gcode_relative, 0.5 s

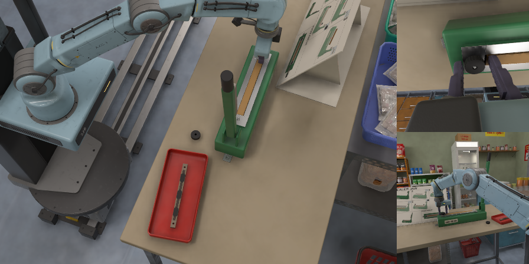R 658 325 87, 0 0 -100, 12 -99 0, 37. Base. Camera 823 -599 1329, -18 42 -89, 94 34 -3

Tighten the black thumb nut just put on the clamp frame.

G91 G1 X-14.4 Y-11.6 Z0.1 A-0.2 B-0.3 C59.2 S37.4
